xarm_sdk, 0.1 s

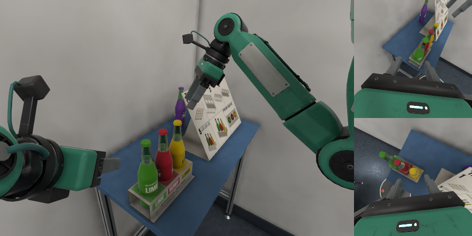R 410 -235 1123, 36 27 -89, 59 -81 -1, 63. L 429 73 1094, 32 -73 -61, -91 -41 0, 64. Base. Camera 161 213 1322, 49 -74 -45, -83 -56 3
right.set_servo_cartesian([410.3, -234.5, 1123.2, -179.4, -26.8, 35.9])
right.set_gripper_position(485)
left.set_servo_cartesian([429.4, 73.1, 1093.5, 179.7, -52.6, -65.8])
left.set_gripper_position(493)
base.move(0.0, 0.0, 0.0)

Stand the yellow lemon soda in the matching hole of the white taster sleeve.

right.set_servo_cartesian([406.7, -236.6, 1127.9, -179.3, -26.7, 35.9])
left.set_servo_cartesian([429.1, 73.1, 1093.6, 179.8, -52.6, -65.9])
base.move(-0.1, 0.0, 0.0)
